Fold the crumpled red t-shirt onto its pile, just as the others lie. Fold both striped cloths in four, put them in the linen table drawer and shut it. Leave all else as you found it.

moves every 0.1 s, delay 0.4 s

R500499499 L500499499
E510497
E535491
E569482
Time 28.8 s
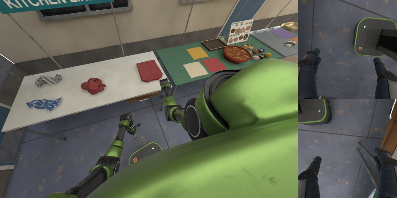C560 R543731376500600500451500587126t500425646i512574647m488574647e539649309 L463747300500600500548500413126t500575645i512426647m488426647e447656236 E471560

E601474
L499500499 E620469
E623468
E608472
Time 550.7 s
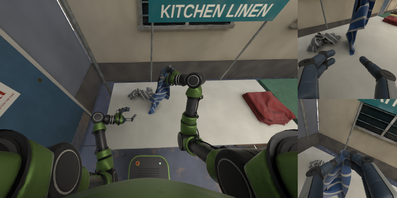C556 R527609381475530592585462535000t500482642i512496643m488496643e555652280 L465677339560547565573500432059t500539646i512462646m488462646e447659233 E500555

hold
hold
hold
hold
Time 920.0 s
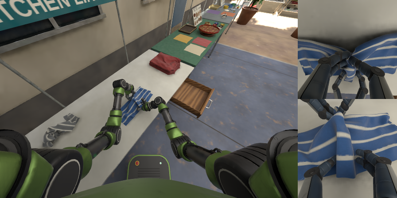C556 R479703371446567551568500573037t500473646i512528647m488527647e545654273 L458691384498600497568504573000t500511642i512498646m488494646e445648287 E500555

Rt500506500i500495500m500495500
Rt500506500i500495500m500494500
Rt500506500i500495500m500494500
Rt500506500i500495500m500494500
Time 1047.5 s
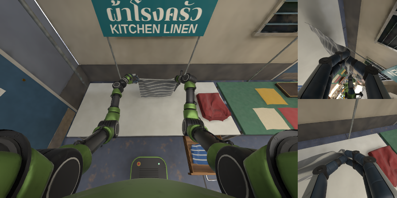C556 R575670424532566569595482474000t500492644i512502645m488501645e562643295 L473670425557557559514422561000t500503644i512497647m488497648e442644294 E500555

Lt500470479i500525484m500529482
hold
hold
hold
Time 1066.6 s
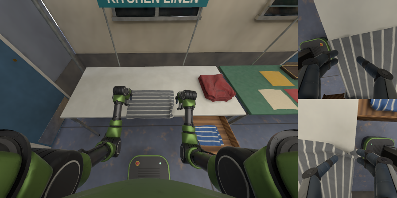C556 R563690363501600496513496401045t500469646i512530647m488530647e557657265 L456690372499600497531503595045t500531645i512470647m488470647e446654273 E500555

B514496509
B527492518
B536489524
B537489525
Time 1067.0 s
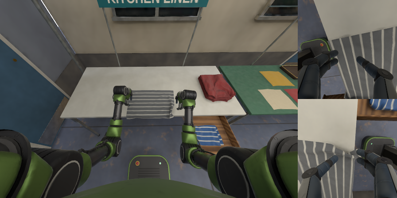C556 R564690363500600496512496401045t500469646i512530647m488530647e557657265 L456690373499600497531503595045t500531645i512470647m488470647e446654274 E500555

B530491520
L500498497 B517494512
hold
hold
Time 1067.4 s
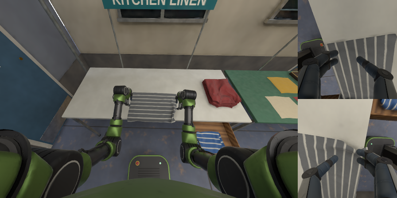C555 R564690364501600496512496401045t500469646i512530647m488530647e557657264 L456690373499600497531503595045t500531645i512470647m488470647e446654273 E500555

hold
hold
hold
hold
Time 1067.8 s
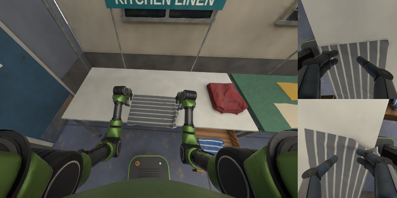C556 R563690362500600496513496401045t500469646i512530647m488530647e556657263 L456690371499600497531504595045t500531645i512470647m488470647e445654272 E500555

hold
hold
hold
hold
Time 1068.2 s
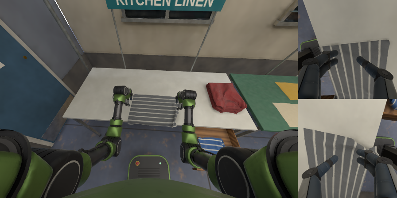C556 R564690364501600496512496401045t500469646i512530647m488530647e557657265 L456690373499600497531504595045t500531645i512470647m488470647e446654274 E500555

hold
hold
hold
R500500499 L500500499
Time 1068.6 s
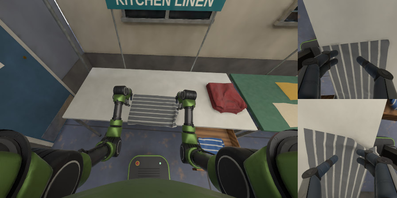C556 R564690363500600496512496401045t500469646i512530647m488530647e557657265 L456690373499600497531503595045t500531645i512470647m488470647e446654274 E500555

R500505498e500506501 L500505498e500506501
R500514498e500514501 L500514498e500514501
R500523499e500522501 L500523499e500522501
R500526500e500526501 L500526500e500526501
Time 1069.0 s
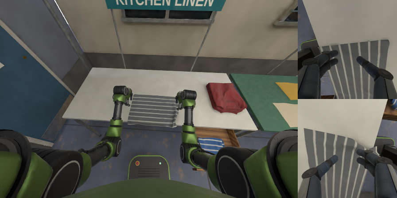C556 R564690363500600496512496401045t500469646i512530647m488530647e557657265 L456690373499600497531503595045t500531645i512470647m488470647e446654274 E500555

R500524500e500526502 L500524500e500526502
R500516499e500519502 L500516499e500519502
hold
hold
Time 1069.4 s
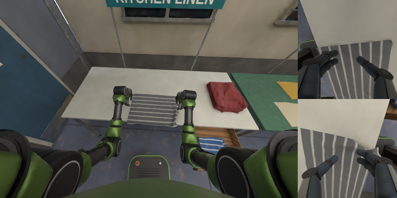C556 R564691363500600496512496401045t500469646i512530647m488530647e557656265 L456691373499600497531503595045t500531645i512470647m488470647e446653274 E500555

hold
hold
R500503500 L500503499
R500505500 L501505499
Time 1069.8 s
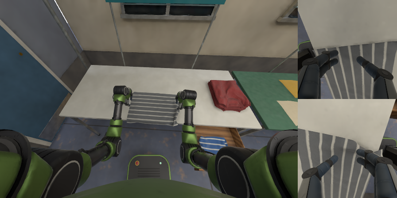C556 R564690363500600496512496401045t500469646i512530647m488530647e557657265 L456690373499600497531503595045t500531645i512470647m488470647e446654274 E500555

R500510500 L503510499
R501515500 L505515499
R502520500 L506520500
R502523501 L507523500
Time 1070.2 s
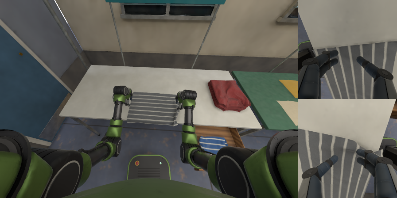C556 R564691363500600496512496401045t500469646i512530647m488530647e557657265 L456690373499600497531503595045t500531645i512470647m488470647e446654274 E500555

R502524501 L506524499
R502522501 L506523499
R501520500 L504521499
R501518499 L503518499
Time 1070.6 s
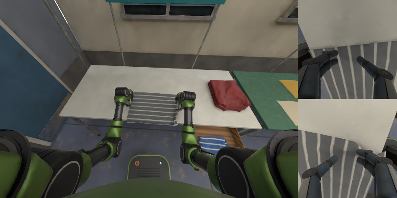C556 R564695364500600496513496401045t500469646i512530647m488530647e557657265 L457695373499600497531504595045t500531645i512470647m488470647e446655273 E500555

R500515499 L501515499
R500512499 L501512499
R500509499 L500509499
R500506499 L500506499
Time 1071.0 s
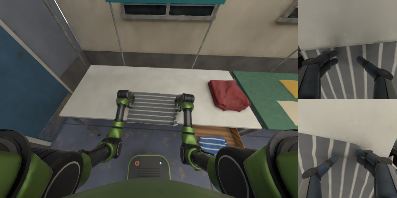C556 R565703364500600496513496401045t500469646i512530647m488530647e557657264 L459703373499600497531504595045t500531645i512470647m488470647e446655272 E500555

L500505499
hold
Lt500502501
Rt500498501
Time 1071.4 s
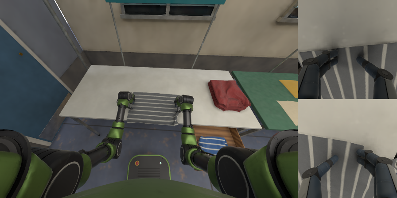C556 R565706365500600497513497401044t500469645i512530647m488530647e557657264 L460706373499600497531503595044t500531645i512470647m488470647e447655272 E500555

hold
Lt500503502
Rt500503501i500496500m500496500 Lt500498501i500504500m500504500
Rt500504500i500495500m500495500 Lt500496501i500505500m500505500
Rt500505500i500495500m500495500 Lt500496500i500505500m500505500
Rt500505500i500495500m500495500 Lt500496500i500505500m500505500
R500504497i500495500m500495500 Lt500495500i500505500m500505500
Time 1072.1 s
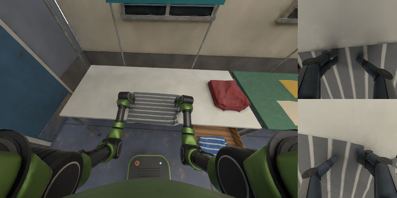C555 R565706365500600498513498401043t500470645i512530647m488530647e557657264 L460706374499600498531502595043t500530645i512469647m488470647e447655273 E500555

Rt500505500i500495500m500495500 Li500505500m500505500
Rt500505500i500495500m500495500 Lt500496500i500505500m500505500
Rt500505500i500495500m500495500 Lt500496500i500505500m500505500
Rt500505500i500495500m500495500 Li500505500m500505500
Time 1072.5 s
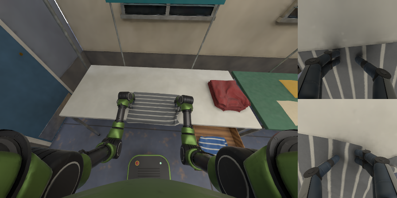C556 R565706365500600498513498401035t500473645i512525647m488524647e557657264 L460706374499600498531502595034t500527645i512475647m488476647e447655272 E500555

Rt500505500i500495500m500495500 Lt500496501i500505500m500505500
Rt500505500i500495500m500495500 Li500505500m500505500
Rt500505500i500495500m500495500 Lt500496501i500505500m500505500
Rt500505500i500495500m500495500 Lt500501500i500505500m500505500
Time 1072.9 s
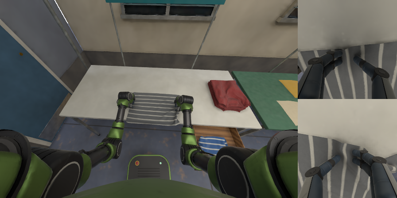C555 R565706365500600498513498401026t500475646i512519647m488518647e557657264 L460706374499600498531502595025t500523645i512480647m488482647e447655272 E500555

Rt500505500i500495500m500495500 Li500505500m500505500
Rt500505500i500495500m500495500 Li500506500m500505500
Rt500506500i500495500m500495500 Li500505500m500505500
Rt500506500i500495500m500494500 Li500505500m500505500
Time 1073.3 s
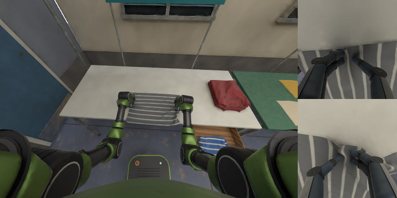C555 R565706365500600498512498401018t500478646i512514647m488513647e557657264 L460706374499600498531502595016t500519645i512486647m488487647e447655273 E500555

Rt500506500i500495500m500494500 Li500505500m500505500
Rt500506500i500495500m500494500 Lt500501501i500505500m500505500
Rt500506500i500495500 Li500505500m500505500
Rt500506500i500495500 Li500501500m500501500
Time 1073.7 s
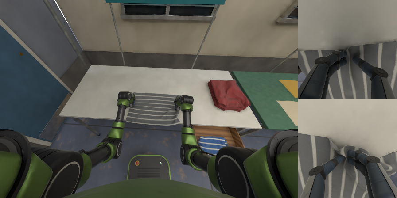C555 R565706365500600498512498401008t500483646i512508647m488507647e557657264 L460706374499600498531502595012t500521645i512492647m488493647e447655273 E500555

Rt500508497i500494498m500493497 Lt500487496i500509495m500509495
Rt500521489i500484492m500483491 Lt500475489i500518490m500518490
Rt500532481i500476486m500474485 Lt500470484i500523486m500522486
Rt500535478i500474484m500473483
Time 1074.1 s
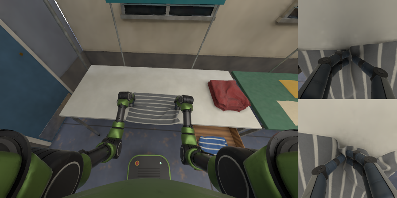C555 R565706366500600497513497401001t500486647i512504647m488503648e557657264 L460706374499600498531502595006t500521645i512497647m488499647e447655273 E500555

Rm500473483 Li500521487
hold
hold
R500504497
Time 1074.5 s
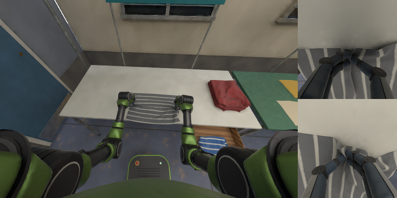C556 R565706365500600497513497401000t500487646i512502647m488502647e557657264 L460707374499600497531503595000t500515643i512500645m488502644e447655272 E500555

R500502497 L499499498
R500498496500500500500 L499495498500500500500
R500491496501500500500 L499488498502500500500
R500482495503499500500 L499480498503500499500
R500473495505499500500 L499472496505500499500
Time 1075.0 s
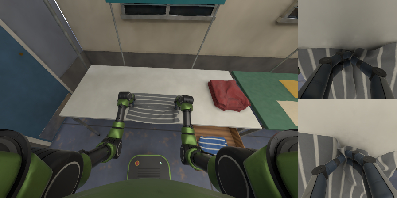C556 R565706365500600497513497401000t500487646i512502646m488502647e557657264 L460707374499600497531503595000t500515643i512501644m488502644e447655273 E500555

R500467494506499500500 L499468494506500498500
R500465492507499501500 L499466493507500498500
R500464491508499501500 L499465492507500497500
R499464490509499502500 L499464491508500497500
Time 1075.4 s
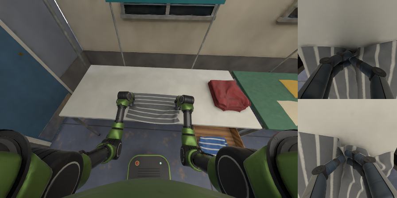C556 R565703364500600499513499401000t500487646i512502646m488502647e557658262 L459703373499600499531501595000t500514642i512502644m488502644e446655271 E500555

R499465488509499502500 L498465489508500496500
R499465487510499502500 L498465488509500496500
R499465487510500502500 L498465487509501496500
R500465487510500502500 L498465487510501496500
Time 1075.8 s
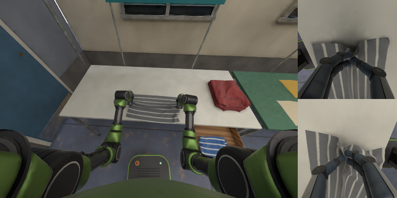C556 R565692362500600507514507401000t500487646i512502646m488502647e556658258 L459692371502600507531493595000t500514642i512502644m488502644e446656267 E500555

R499465487510500502500 L498465487510501497500
R499466487510499501500 L499466486510500497500
R499466487511500501500 L499466486511500498500
R499466486511500500500 L499466486511500498500
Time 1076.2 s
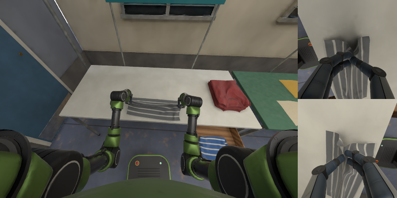C556 R564681359497598517514518403000t500487646i512502646m488502647e556659252 L459681368506598516531483594000t500514642i512502644m488502644e445658262 E500555

R499466486512500500500 L499466486511500499500
R499469487511500499500 L499468487511500499500
R499472488510500499500 L499472488510500499500
R499478491507500499500 L499479491508500499500
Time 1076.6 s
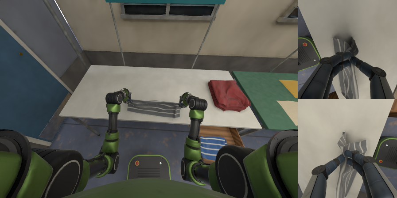C556 R564670355496596529514529405000t500487646i512502646m488502647e555660247 L458670364509596528530471591000t500514642i512502644m488502644e444659256 E500555

R499484493505500500500 L499485493
R500491496503500500500 L499491496503500500500
hold
hold
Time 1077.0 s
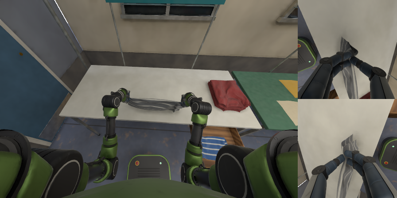C556 R564661352497592540515540409000t500487646i512501646m488502647e554660241 L458661361510592538530460587000t500514642i512502644m488502644e444659250 E500555

hold
hold
hold
hold
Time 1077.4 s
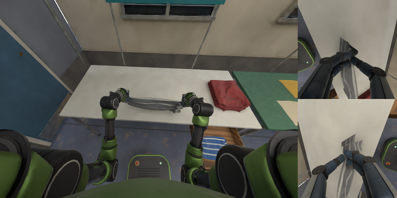C556 R564658351497590543515543411000t500487646i512501646m488502647e553660239 L458658360510590542530457585000t500514642i512502644m488502644e444659248 E500555

hold
hold
hold
hold
